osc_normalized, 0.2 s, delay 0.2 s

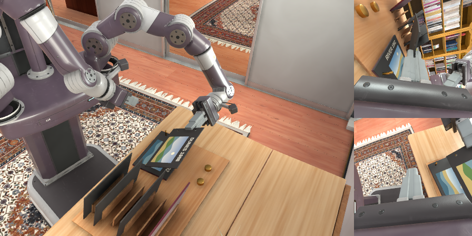R 303 124 164, -2 71 -71, 100 2 0, 0. L 470 218 91, 16 -98 -8, -44 -14 89, 2. Base. Camera 922 -336 741, -52 56 -65, 73 69 1

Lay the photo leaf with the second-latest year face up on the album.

[0.000, 0.000, 0.000, 0.000, 0.000, 0.000, 0.99, -0.088, 0.001, -0.041, -0.044, 0.216, 0.016, 1.00, 0.000, 0.000, 0.000]
